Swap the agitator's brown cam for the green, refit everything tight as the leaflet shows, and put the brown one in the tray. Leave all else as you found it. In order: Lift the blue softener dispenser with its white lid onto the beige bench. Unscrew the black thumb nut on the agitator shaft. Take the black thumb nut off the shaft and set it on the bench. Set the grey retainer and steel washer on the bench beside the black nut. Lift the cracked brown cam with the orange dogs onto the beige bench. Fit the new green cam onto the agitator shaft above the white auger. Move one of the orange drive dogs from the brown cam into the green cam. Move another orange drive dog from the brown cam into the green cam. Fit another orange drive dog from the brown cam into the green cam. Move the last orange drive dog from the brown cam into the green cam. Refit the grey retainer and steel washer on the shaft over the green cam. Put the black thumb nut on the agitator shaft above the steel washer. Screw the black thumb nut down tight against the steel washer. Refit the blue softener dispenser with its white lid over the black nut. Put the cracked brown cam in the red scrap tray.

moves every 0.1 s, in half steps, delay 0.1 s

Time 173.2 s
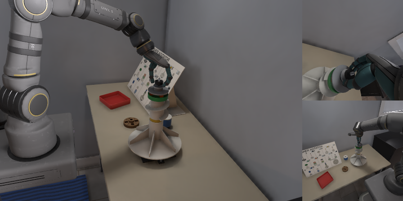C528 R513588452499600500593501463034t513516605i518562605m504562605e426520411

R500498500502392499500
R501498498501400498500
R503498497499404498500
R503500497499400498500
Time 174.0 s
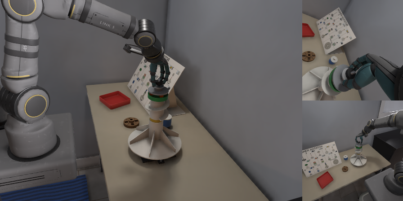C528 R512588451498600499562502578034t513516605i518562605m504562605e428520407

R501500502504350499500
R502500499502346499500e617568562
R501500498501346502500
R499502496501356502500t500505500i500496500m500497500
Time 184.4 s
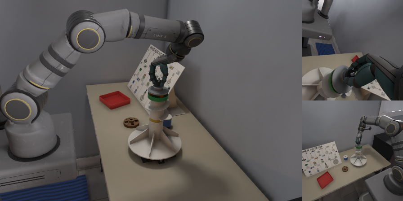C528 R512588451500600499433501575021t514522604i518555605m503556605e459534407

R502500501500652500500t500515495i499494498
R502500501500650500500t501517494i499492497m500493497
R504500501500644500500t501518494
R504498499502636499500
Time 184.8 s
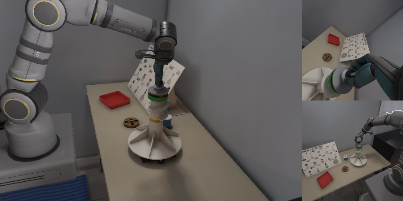C528 R512588452499600499517501599021t513522604i518555605m504557605e438522404

R505498496502624499500t501517495m500492497
R505498496501612498500
R505498496499604498500
R503498497499600498500
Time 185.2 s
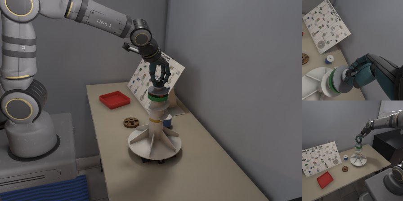C528 R512588452499600500575501566021t513523604i518556605m503558605e424519404

R505500496500602500500
R505498496499604498500
R505498494499616498500t500514496i499489497m501490497
R504498493498632499500
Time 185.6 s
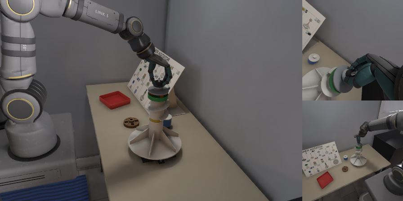C528 R512588453499600501600501506020t514524604i518556605m503558605e424519406

R504498493498646499500
R504498493498652501500
R501498491498654501500
R500498492498654501500t499517495i500491498m500492497
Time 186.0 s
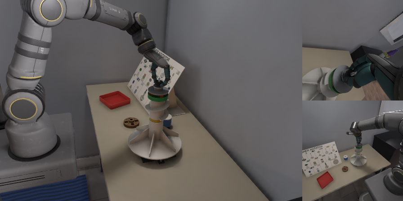C528 R513588452500600502581501441021t514523604i518556605m504556605e438523412

R496500493496630501500
R496500495496594501500
R496498495498562501500
R497498497500544500500
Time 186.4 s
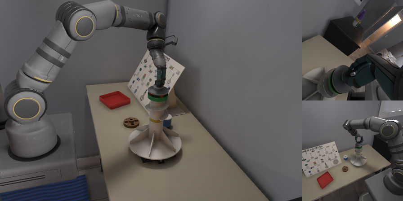C528 R513588452501600501504501400021t514522605i518555605m504556605e453534423

R497498497500540500500
R497498497501538502500
R497500497501538502500
R496500495501538502500t499515495i499494498m500494498e505520530
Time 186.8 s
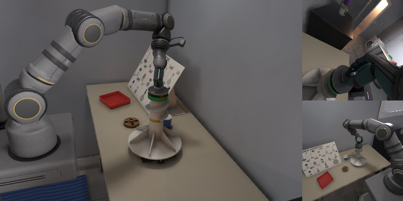C528 R513588452501600500481500402021t514522605i518554605m504556605e457538426

R497500497501532502500t499506498i499497499m500498499e490516543
R497498497500522500500t500501500i500501500m500501500e481512548
R498498499t500499500i500502500m500502500
R498498499500502500500i500502500m500502500
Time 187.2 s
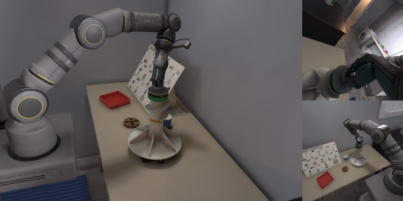C528 R513588451500600500460500408023t514520604i518555605m503556605e457541431

R500498500500462500500t500499500i500503500m500503500
R502500499500412500500t499497500i500505500m500505500
R500498500500370500500t499496500i500505500
R500498500500352500500t498498500m500503500
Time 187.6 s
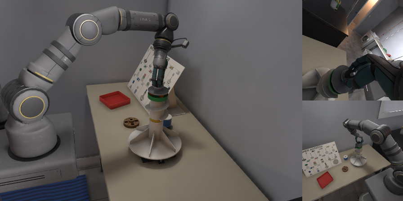C528 R513588451501600500476500403028t515518605i518558605m503559605e452538432

R500498500500348500500
R501498502500348500500
R498498501500348500500
R498500501500348500500
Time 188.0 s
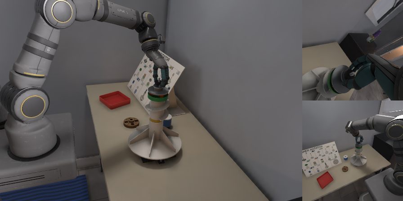C528 R513588452500600501559501419034t513516605i518562605m503562605e437525421

R498500501499358498500i499501500
R498500501499370498500
R498500501502382499500
R500500500502392499500
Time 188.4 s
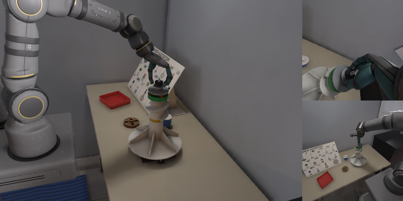C528 R512588452499600500600501492034t513516605i518562605m503562605e425519407

R504498499502400499500
R503498497499404498500
R504498499499400498500
R502498499502394499500
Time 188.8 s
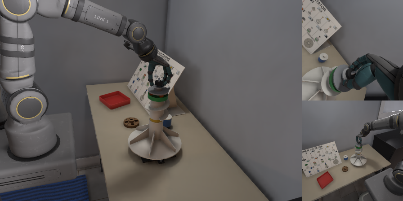C528 R512588452499600500587501550034t513516605i517563605m503562605e424519404

R502498501502384499500
R502496501504370499500
R501498502502356499500
R502498499502350499500
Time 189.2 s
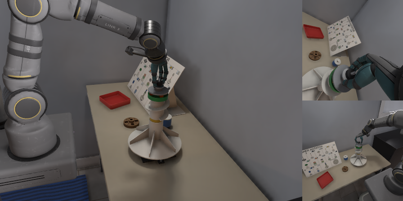C528 R512588452499600499538502593034t513516605i517563605m503562605e432521407

R499500498502346499500
R501500496502348501500
R498502494501360502500t500505500i500497501m500496501e598578541
R501500496501396502500t500506500i500496501m500495501
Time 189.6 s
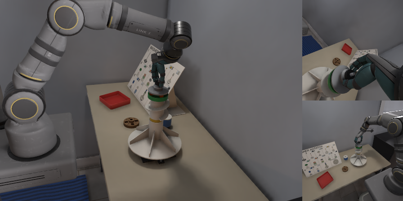C528 R512588452501600499452501588034t513516605i517563605m503562605e452530414

R499500498501434502500t500506500i500496500m500495500
R499498498500460500500t500505500i500494500m500494500
R499498498500470500500t500500499i500494500m500498500
R499500498500472500500i500494500
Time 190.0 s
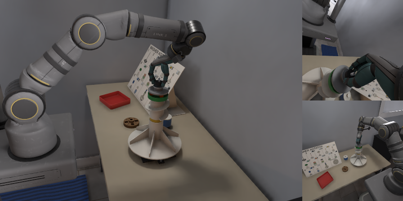C528 R512588451500600500417500556026t513520605i517559605m503558606e461539418

R500500500500472500500t500508498i500497498m500496498
R500500500500472500500t500515497i500494498m500495498
R500498500498472501500t500516497i500494498m500495498
R500500500498472501500t500515496i500493498m500495498e518516497
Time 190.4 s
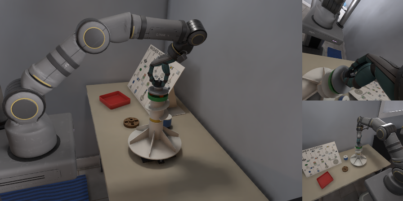C528 R512588451500600500408500539022t514521604i517555605m503556606e463542420

R498502501498472501500t499516495i500492497m501494497e525518473
R499498498502480499500t499519494i500491497m501493497
Rt499520494i499491497m501494498e515508474
hold
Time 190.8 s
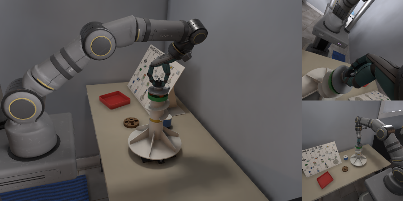C528 R512588451500600499403500525020t515521604i518554605m503555605e467545417

Rt499517495i499492498
Rt499517495
Rt498514496i500494498m500495498
R498498501500512500500t499517495i500492498m500494498
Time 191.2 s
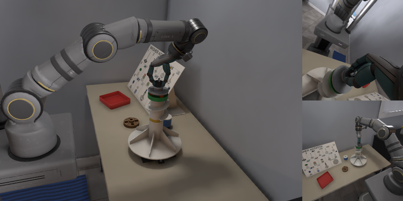C528 R512588451500600500403500523021t514522604i517555605m504556605e468545416

R498498501500552500500t499519494i500490497m500493498
R499498502500596500500
R499498502500630500500t499518494i499491497
R499498502500646500500t499513496i499494498m501494498
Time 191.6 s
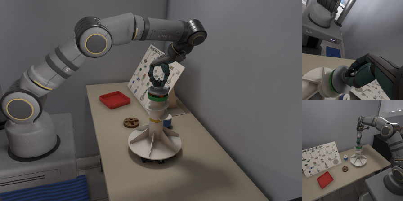C528 R512588451501600499416501554020t514522604i518555605m503556606e465540412

R501498502500650500500
R501498502502652499500t499515496i500493498
R502500501502652499500t500518495i500492498m500493498
R504500501502650499500t500520494i499491497m500492497
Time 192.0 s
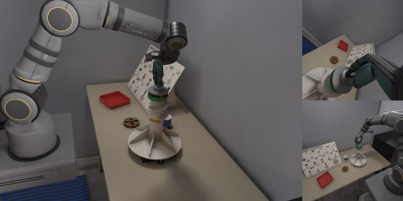C528 R512588452500600499488501599021t513522604i518554605m504556606e448526405

R504500499502642499500t501519494
R506500498500634500500
R505500496500622500500
R505500496500610500500
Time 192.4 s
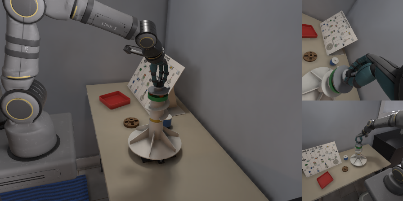C528 R512588452499600499558501582020t513523604i518555605m503557606e429520404

R503500497499602498500
R503500497499602498500t500517495i499488497
R505500494499604498500
R505500494499610498500
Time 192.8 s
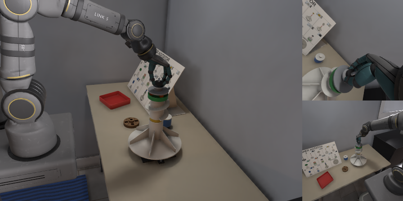C528 R512588453498600501597501525020t513524604i518556605m503558606e423519404

R506500492498622499500
R506500492498638499500
R503498491498648499500
R503498491498654499500
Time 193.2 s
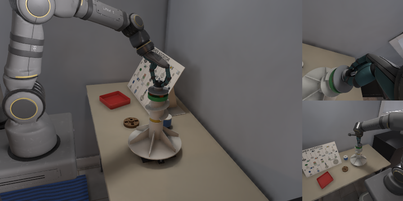C528 R513588453499600502593501464020t514524604i518556605m503557606e430520409

R501500491496654501500
R500500492496652501500
R496500493497626503500
R496500493497596503500
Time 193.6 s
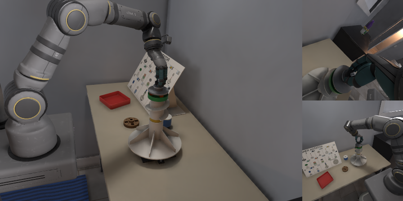C528 R513588452501600502531501405020t514522605i517555605m503556606e447529420

R494500495499572502500
R494500495499562502500
R494500495499560502500t499517495i500491497m500493498e527536525
R496500495499548502500t499508498i500496499m500497499e511530534
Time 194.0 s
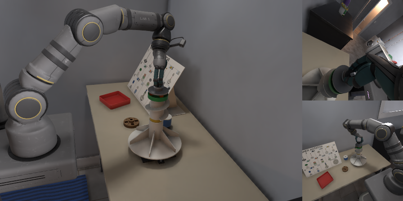C528 R513588451501600501476501403020t514522605i517554605m503556605e455537426

R495500497499532502500t500501500i500501500m500501500e495522539
R496498499498516501500t500499500i499502500m500502500
Ri499503500m500502500
R499500498501466502500t500499500i500502500m500503500
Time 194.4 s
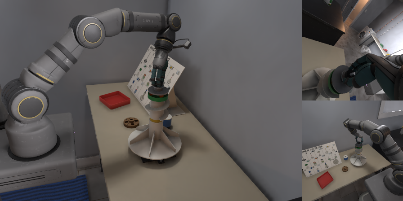C528 R513588451501600500459501409024t515519605i518556605m503557606e456541432

R501500498501416502500t499497500i500504500m500504500
R500500500500374500500t498496499i500506500m500505500
R500498500500354500500t498496499i500504500
R501498502498348501500
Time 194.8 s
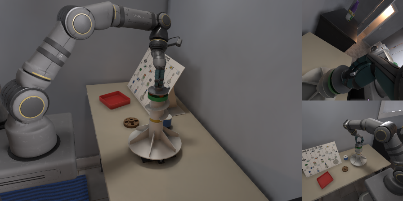C528 R513588451500600501494501400031t514516605i517560605m503561606e449535430

R500498500498346501500t499500500
R499498502499346498500
R498500501500348500500
R498500501500358500500t500501500
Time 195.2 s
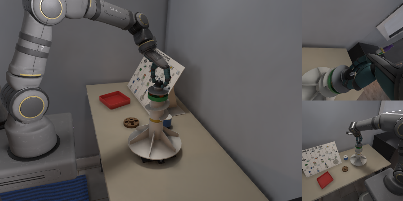C528 R513588452499600500575501433035t513515604i517562605m503563606e434523416

R498500501500370500500
R498500501502382499500
R500498500502392499500
R503498497502400499500
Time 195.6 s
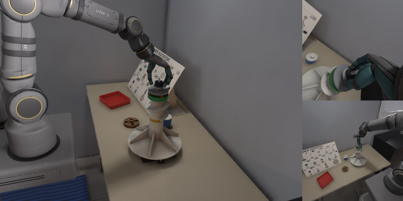C528 R512588452498600500600502507034t513515604i517562605m503563606e424519406

R503498497501404498500
R503498497501400498500
R502498499501394498500
R502498501502384499500
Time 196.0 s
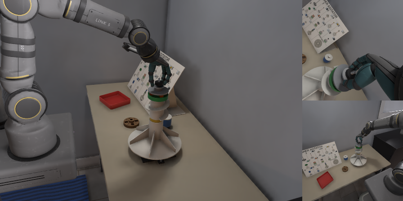C528 R512588451499600499575502566034t513516604i517562605m503563606e425519404

R502498501502370499500
R501498502502358499500
R502498499502350499500
R499500498502348501500
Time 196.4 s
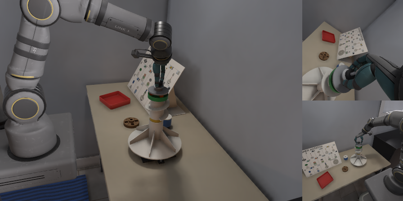C528 R512588452499600499519501598034t513516604i517562605m503563606e437522408

R501502496501348502500
R499502496501356502500t500503500i500497500m500496500e601578542
R499500496501392502500t500505500i500495500m500494500
R499498498501430502500m500494500
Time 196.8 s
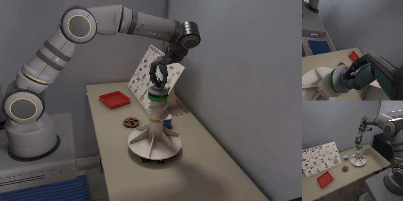C528 R512588452500600499429501570031t513517604i517561605m503561606e456533414

R499498498500456500500t500504500i500495500m500494500
R499498498500466500500t500499500i500495500m500499499
R499498498500468500500t499500500i500499500m500498499
R501498498500470500500t500508499i500496499m500497499
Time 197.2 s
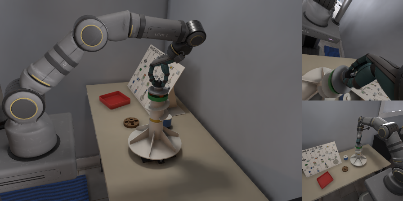C528 R512588451500600500413500549025t513519605i517556606m503557606e462539418

R501500498500470500500t501514497i500494498m500495499
R500500500500470500500t501514497i500493498
R498502501499470502500t500514496i500492498m501494498e522522489
R500498500500476500500m501494498e522518476
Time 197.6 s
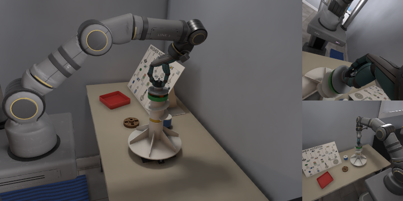C528 R512588451500600500406500533021t514521604i518555605m503556605e464543420

Rt499516496i500492498
Rt499518495i499492497m500494498
R499498498500498500500t498514496i499494498m500495498
hold
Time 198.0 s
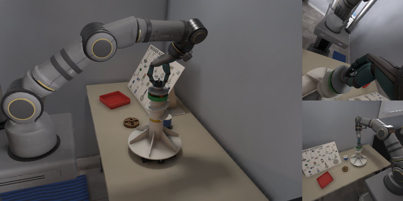C528 R512588451500600500403500523021t514521604i518554605m503555605e467545417

hold
R500500500500544500500
R499500502500590500500
R499498502500630500500
R499498502500644500500
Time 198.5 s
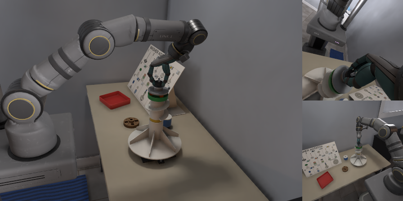C528 R512588451500600499406500533021t513521604i518554605m503555605e465541414

R501498502502650499500
R502500501502652499500i500493498m501494498
R502500501502652499500t500516495i500491497m501493498
R504500499500652500500t500518495i499490497
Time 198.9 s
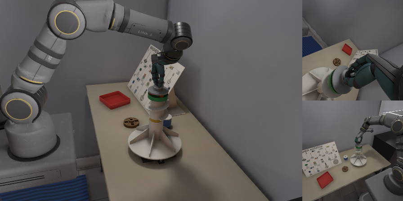C528 R512588452500600499472501596021t513521604i518554605m503556605e448527407

R504500499500642500500t501519494i499490497m500492497
R503500497500634500500m500491497
R505500496500620500500
R505500496499608498500
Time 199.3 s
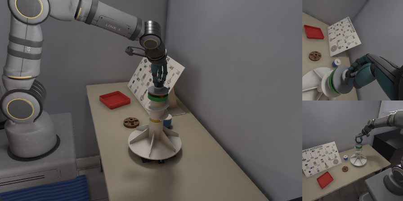C528 R512588452499600499554501584020t512523604i518555605m503557606e430520405

R503500495499600498500
R503500495499598498500
R503500495500602500500
R505500494500606500500
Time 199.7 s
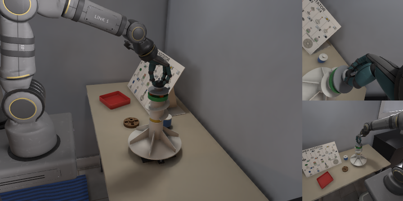C528 R512588453499600500593501537020t513523604i518555605m503557606e423519404

R504500493498616499500t501516495i499488496
R504500493498632499500
R504500493496644499500
R501500491498652501500
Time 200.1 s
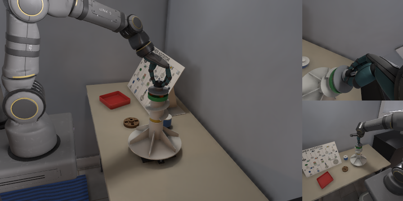C528 R513588452499600502596501472020t514523604i518555605m504557606e428520408

R500500492498654501500
R500500492496654501500
R498500492496648501500
R496500495497636503500
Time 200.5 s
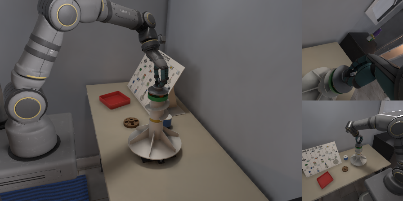C528 R513588452501600502539502408020t515522604i518554605m504555605e445528420

R496500495499622502500t499515496i499492498m500494498
R496500495499588502500t499506498i500497499m500498499e540556542
R497500497499552502500t500499500i500501500m500501500e512534538
R496500499498522501500i500502500m500502500
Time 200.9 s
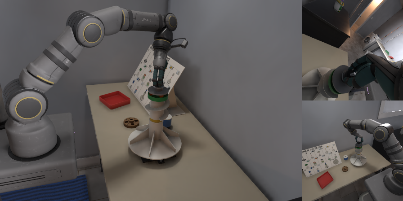C528 R513588451501600501472501404021t514521604i518554605m503555605e457540429

R498498501500502500500t501500500i500503500m500503500
R500500500500456500500t500499500i500503500m500503500
R502500499500406500500t500496500i500505500m500506500
R500498500500368500500t499496500i500505500
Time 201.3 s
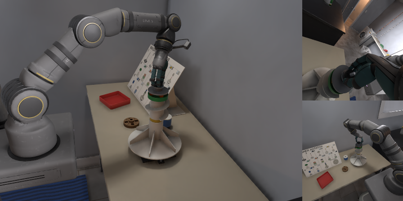C528 R513588451501600500463500407026t515518604i518557605m503558605e455540432

R500498500500352500500t499498500
R500498500500348500500t499500500
R500498500500348500500t499501500i499501500
R498498501499348498500
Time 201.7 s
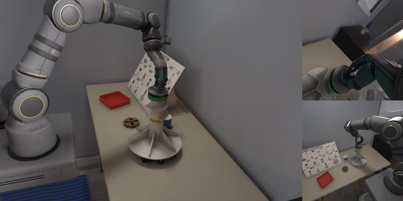C528 R513588452500600501542501409034t514515604i518562605m503563605e441527423

R498500501499350498500
R498500501499360498500
R498500501500372500500
R500500500500384500500
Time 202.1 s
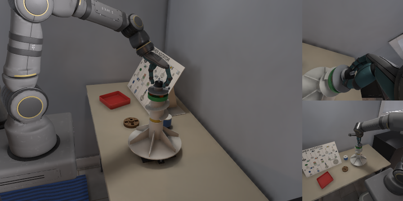C528 R512588452499600500597501475034t513516604i517562605m503563605e427520409

R502500499502394499500
R503498497502400499500
R503498497501402498500
R502498499501398498500
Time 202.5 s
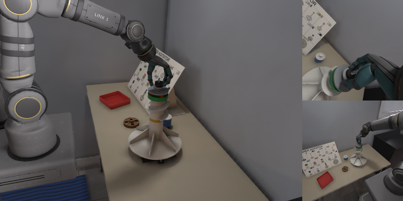C528 R512589452498600500592502539034t513516604i517562605m503563605e423519404

R502498501501392498500
R501498502502382499500
R501498502502368499500
R500498500502356499500
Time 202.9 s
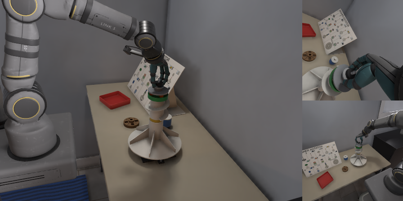C528 R512589452499600499553502585034t513516604i517562605m503563605e430520406

R502498499502350499500
R501500498502348499500
R501500496501348502500
R499502496501360502500t500505500i500497500m500495500
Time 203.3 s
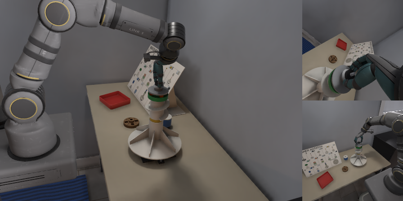C528 R512588452500600499481501598034t513516604i517562605m503563605e448527411

R499500496501394502500
R499498496501428502500t500505500i500496500m500495500
R499498498500450500500t499499500i500496501m500495500
R499498498500456500500m500499500
